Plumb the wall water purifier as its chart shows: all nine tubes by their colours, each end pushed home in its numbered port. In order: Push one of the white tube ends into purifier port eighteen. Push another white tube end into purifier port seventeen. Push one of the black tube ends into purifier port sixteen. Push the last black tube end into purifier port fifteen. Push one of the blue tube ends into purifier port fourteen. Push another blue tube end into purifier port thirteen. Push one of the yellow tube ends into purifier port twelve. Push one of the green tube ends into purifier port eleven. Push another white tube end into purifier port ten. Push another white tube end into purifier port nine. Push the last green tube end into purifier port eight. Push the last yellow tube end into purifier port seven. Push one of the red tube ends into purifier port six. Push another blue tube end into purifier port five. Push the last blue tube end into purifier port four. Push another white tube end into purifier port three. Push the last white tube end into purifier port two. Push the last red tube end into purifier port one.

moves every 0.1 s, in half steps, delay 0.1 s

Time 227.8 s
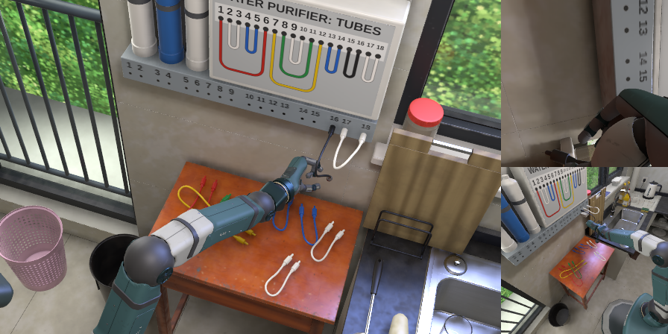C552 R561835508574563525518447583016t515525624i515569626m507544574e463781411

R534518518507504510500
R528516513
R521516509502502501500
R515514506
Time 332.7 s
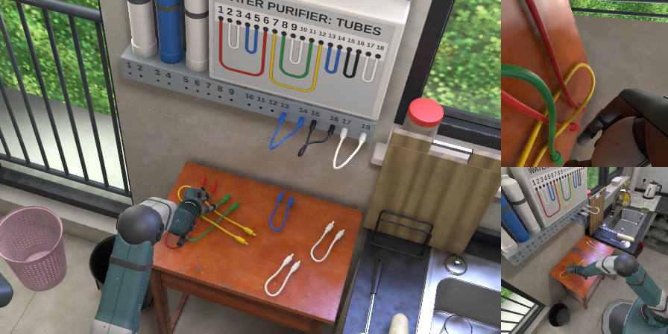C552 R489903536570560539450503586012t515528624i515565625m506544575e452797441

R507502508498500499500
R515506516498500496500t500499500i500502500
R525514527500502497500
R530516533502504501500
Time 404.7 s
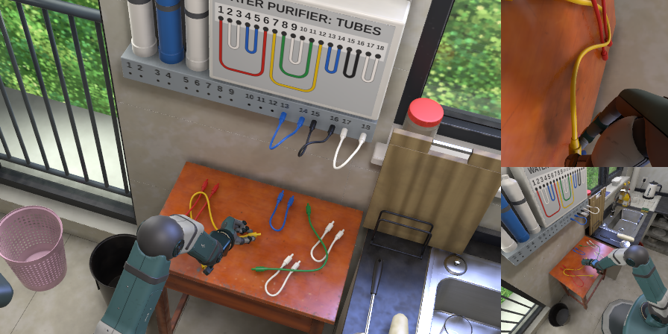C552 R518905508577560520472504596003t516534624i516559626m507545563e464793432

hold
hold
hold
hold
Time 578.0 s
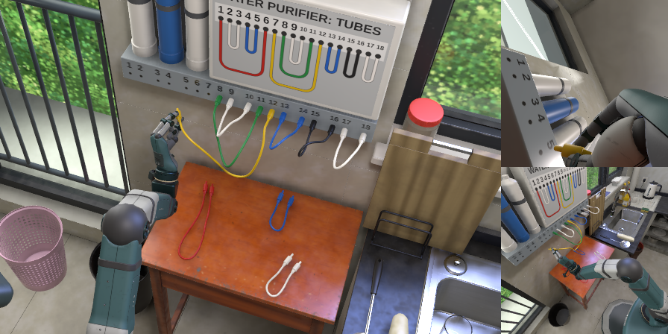C552 R468815541552464578451413493002t515535624i516558625m507545563e445793439

R538482509493538477500
R534484508493532480500
R530488510495526484500
R524490511497522488500
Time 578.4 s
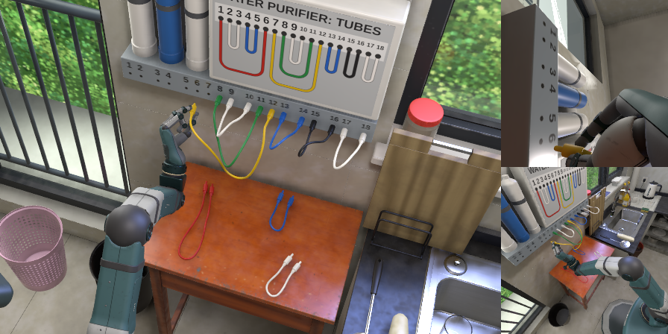C552 R476811542565457563437423513002t515535624i516558625m507545563e447793438

R518490509497516490500
R514492508498512493500
R510494507498508496500
R507498508497504498500
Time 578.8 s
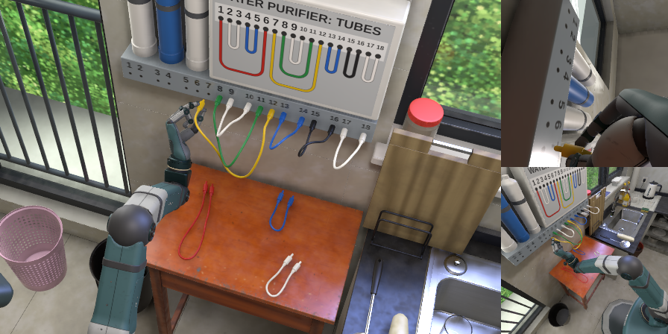C552 R481808543569453556433429522002t515535624i516558625m507545563e448794439

R505498504
hold
R502498501500500500500
hold
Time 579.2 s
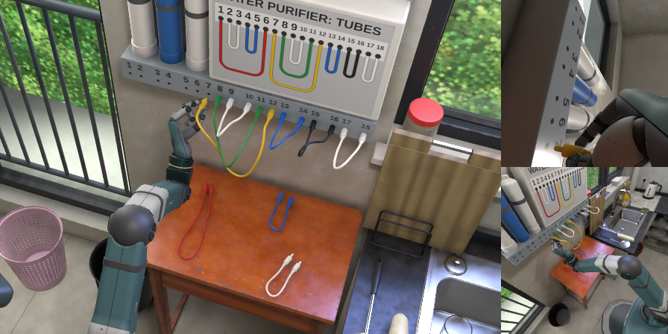C552 R482808544569453555433430525002t515535624i516558625m507545563e449794439

hold
hold
hold
hold
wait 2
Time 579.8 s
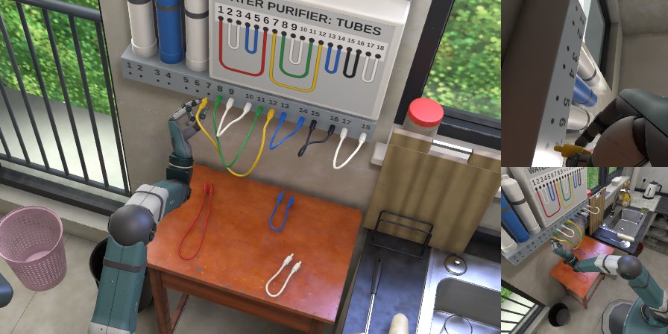C552 R482808544569453555433430525002t515535624i516558625m507545563e449794439

hold
hold
hold
hold
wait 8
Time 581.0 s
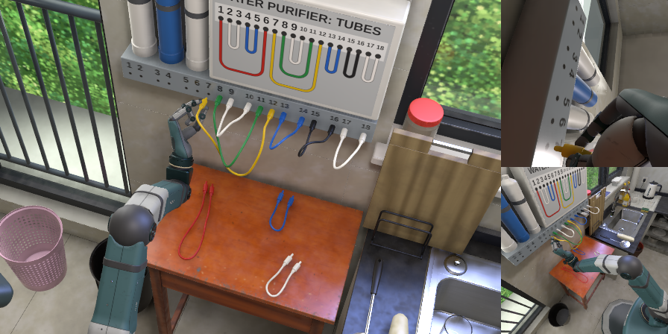C552 R482808544569453555433430525002t515535624i516558625m507545563e449794439

hold
hold
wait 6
R502500501504498501500
R502500504506496502500
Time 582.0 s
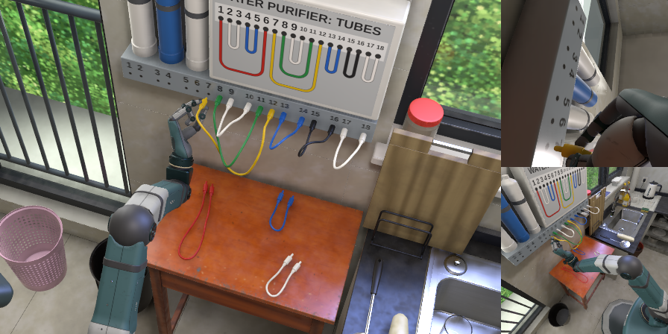C552 R482808544569453555433430524002t515535624i516558625m507545563e449794439

R504500508509496502500
R504500508510500497500
R505502506508502496500
R504500505505502496500
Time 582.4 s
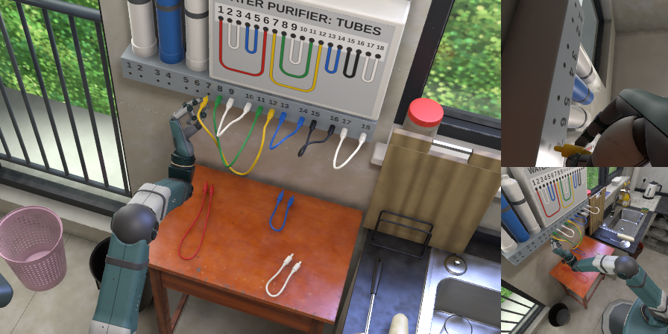C552 R483808546568450553433429519002t515535624i516558625m507545563e450797442

R502498501504502498500
hold
R500500500
hold
hold
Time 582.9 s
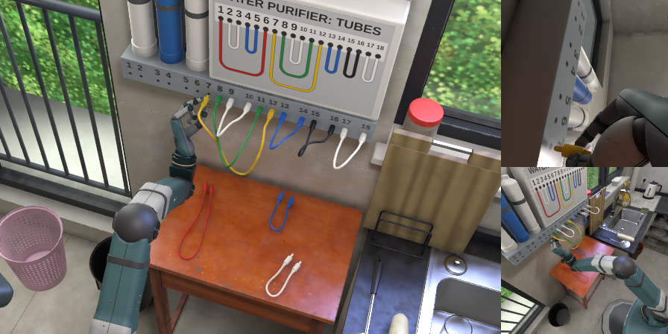C552 R483808546568448551432429518002t515535624i516558625m507545563e450798443

hold
hold
hold
hold
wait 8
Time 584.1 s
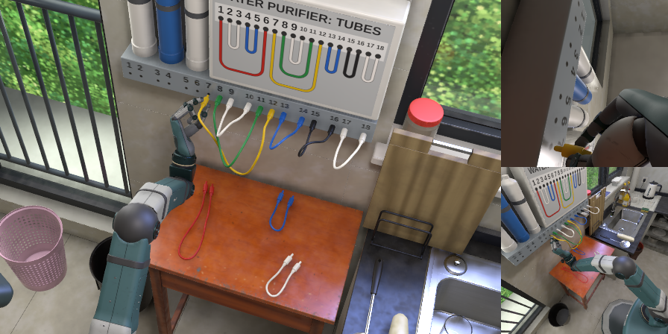C552 R483808546568448551432429518002t515535624i516558625m507545563e450798443

hold
hold
hold
hold
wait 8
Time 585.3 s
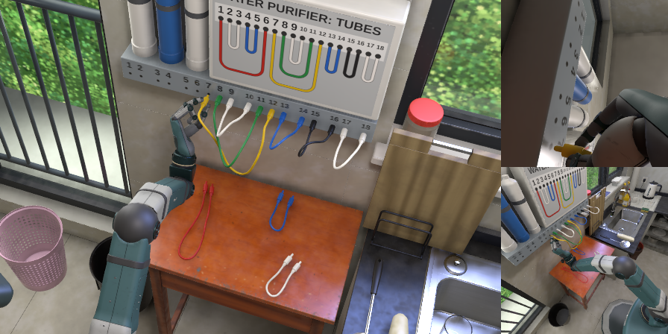C552 R483808546568448551432429518002t515535624i516558625m507545563e450798443

hold
hold
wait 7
Rt504523491
hold
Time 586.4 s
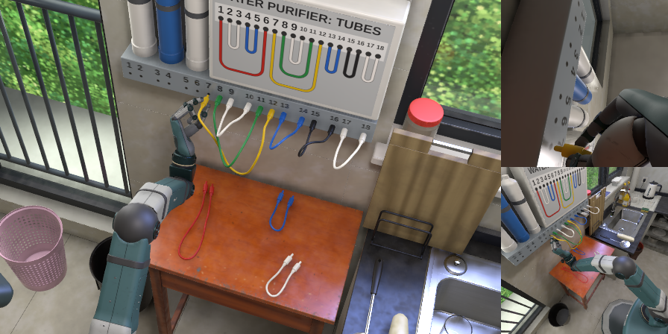C552 R483808546568448551432429518002t515535624i516558625m507545563e450798443

R500500500499500502500
R500498500497498500500
R502498504497500500500
R503498510
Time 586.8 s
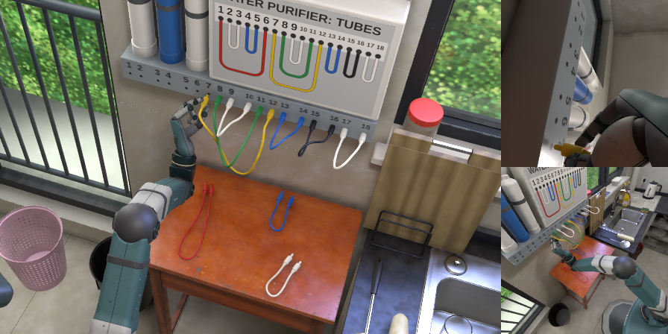C552 R483808546568448552432429518002t517535624i516558625m507545563e450798443

R505502514
R505502514
R503500510
hold
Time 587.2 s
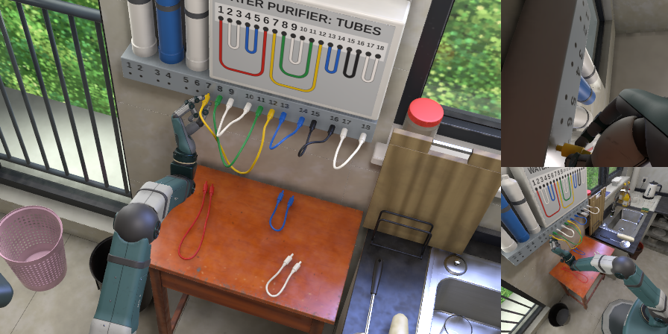C552 R484808548569448551432429519002t516535624i516558625m507545563e450799444

R501502506
hold
hold
hold
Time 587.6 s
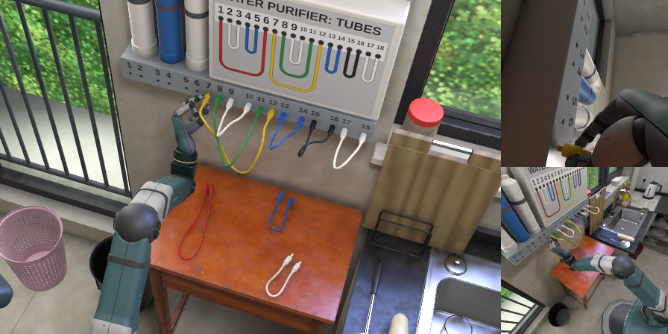C552 R484808548569448551432429519002t516535624i516558625m507545563e450800444

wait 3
R504500508499496502500t503527488i506472486
R503500512499494504500t503531486i506469483
R505502514499494504500t504532485i507468482
R505506516
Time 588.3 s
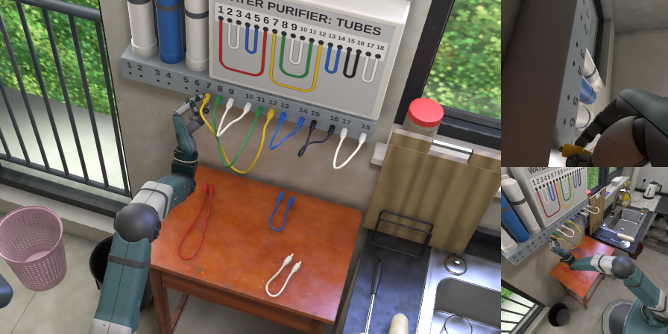C552 R484808549568450553433428517001t514535624i516558625m507545563e451800445

R510506517
R510506517
R510508517
R510508513
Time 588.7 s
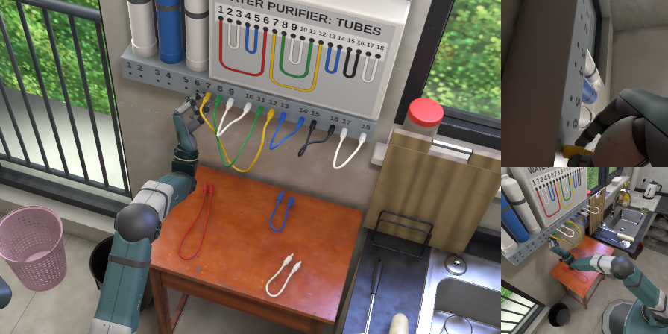C552 R484808551568450554433427516001t513535623i516558625m507545563e451801446

hold
hold
R506506502498498503500
R503506492499494504500t506524490i505475488
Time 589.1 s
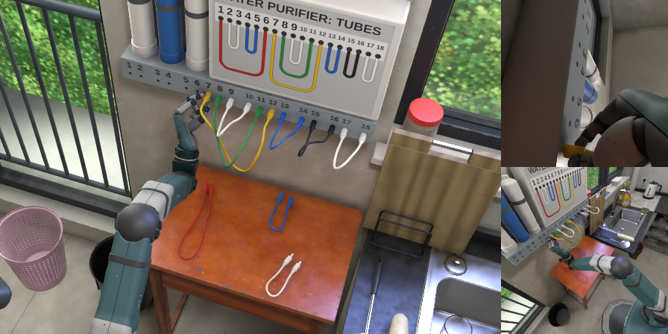C552 R485808551568450554433427516001t513536623i516558625m507545563e451801446

R503506492499494504500t502508497i502491497
Rt499499500i500501500
R502504497t498497500i500503500
Rt498495500i499504500
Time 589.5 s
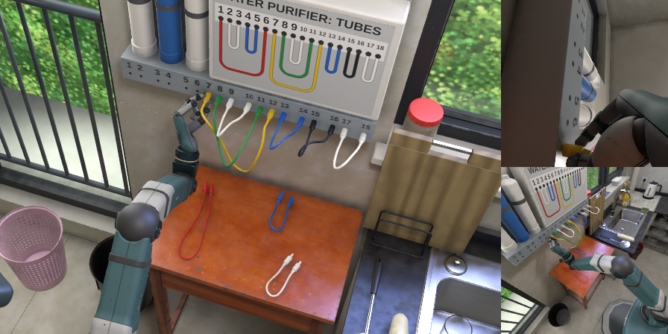C552 R485808550567451556435426514003t515535623i516561625m507545563e451800445

Rt500493500i500504499m500500502
Rt501495501i499504500m500499507
Rm500499505
R498500499t501498501i500501501
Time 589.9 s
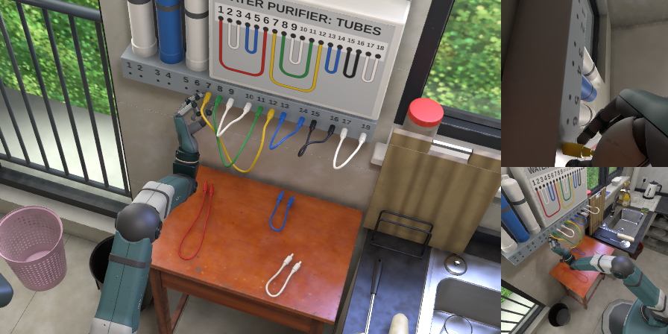C552 R485809550567452556435426514011t514529624i515566625m507544566e451800445

R492506491502496501500m500499504
R480514483500492503500t501498500
R469526471498494503500i500500499
R463536459493494502500t501500500i500499500m500500502
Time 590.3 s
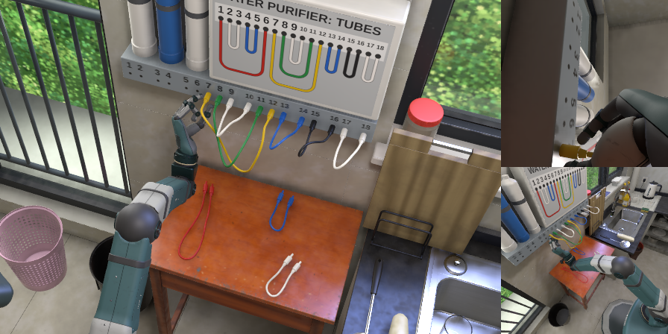C552 R483810548567452557435425512013t515527625i515567626m507542571e450799444

R465550446478492509500t500501500
R474560435464486518500m499501502
R480566424454484528500t500507499i500494499m499501501
R484570422449484534500t500504500i500496500
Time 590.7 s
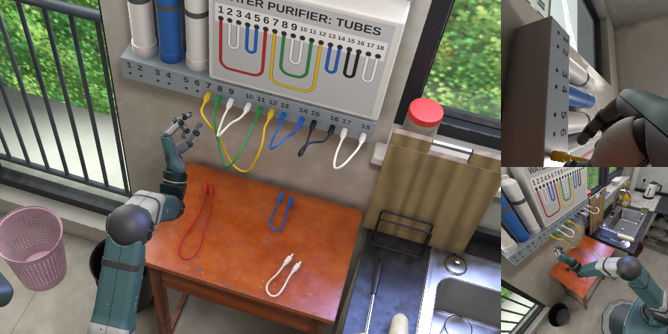C552 R476820539565466567439423519013t515527624i515567626m507543573e447792437

R485574424447486537500t501508498i501491498m500501499
R485574424445488539500t500502500i500498500m500500501
R487574425446490542500t500505499i500493498m501500500
R487574425446494542500t499500501i499500501m500500501
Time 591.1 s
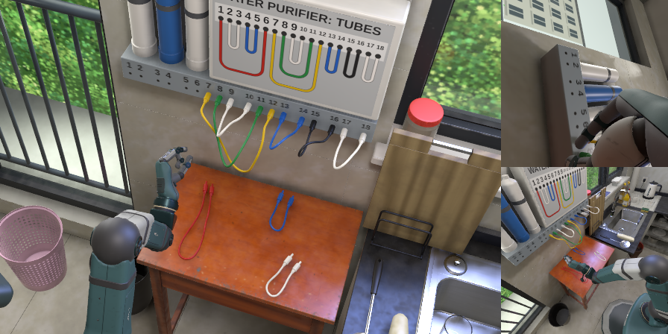C552 R472837523560509579456421542003t516534623i516559625m506543573e443780420

R487574428447498543500t500503499i500496499
R486574429447500543500t501512496i502488496m500500497
R487574435447504543500t500502500i500498500m500501500
R491576443447506543500t501507498i501493498m500500498
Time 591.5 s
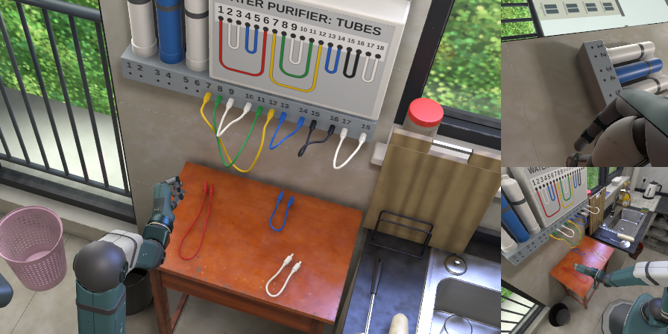C552 R468854508549553569478431569000t516538623i517554624m506543573e439773401

R499580459446510542500t500496501i500504501m500500502
R505582476446514542500t501506498i501494498m500500499
R515578496451516538500t499498502i499504502m500500502
R519574512456518535500t500504499i500496499m499500500
